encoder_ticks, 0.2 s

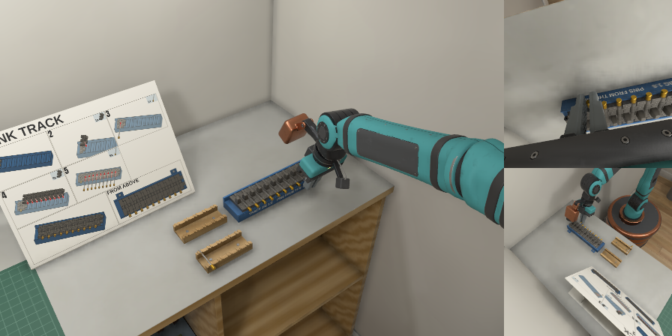R joints -5 -1 114 5 48 -15, 689 75 36, 32 10 -94, -30 96 0, 6. Camera -109 496 824, 73 -24 -64, -32 -95 0
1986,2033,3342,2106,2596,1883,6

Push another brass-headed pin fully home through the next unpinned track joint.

1983,2046,3328,2106,2595,1885,0
